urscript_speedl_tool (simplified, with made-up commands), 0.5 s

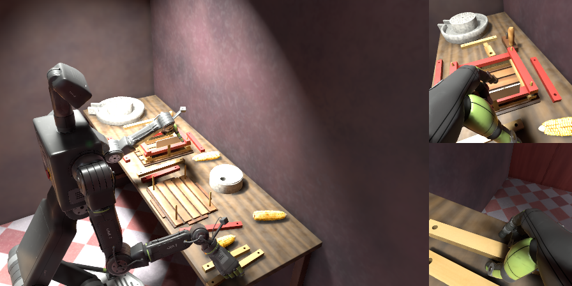R 140 1160 928, 39 87 29, 61 0 -79, 29, tips 16 16 124, 15 78 125, 6 44 75, -10 40 66, -21 39 60. L -154 990 1628, 41 88 26, 55 -1 -84, 72, tips 15 12 123, 16 -105 124, 6 -44 74, -10 -40 66, -21 -39 59. Base. Camera 1175, 3 53 84, 100 -5 0

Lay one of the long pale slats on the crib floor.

right: speedl(in_tool([0.004, 0.001, -0.008, 0.00, 0.00, 0.00]), a=5)
right: rq_move(174)
right: set_thumb([0.000, 0.000, -0.002])
right: set_index([0.000, 0.000, 0.000])
right: set_middle([0.000, 0.000, 0.000])
right: set_ring([0.000, 0.000, 0.000])
right: set_little([0.000, 0.000, 0.000])
left: speedl(in_tool([0.000, 0.001, 0.000, 0.00, 0.00, 0.00]), a=5)
left: rq_move(66)
left: set_thumb([0.000, 0.000, 0.000])
left: set_index([0.000, 0.000, 0.000])
left: set_middle([0.000, 0.000, 0.000])
left: set_ring([0.000, 0.000, 0.000])
left: set_little([0.000, 0.000, 0.000])
set_base([0.000, 0.000, 0.000])
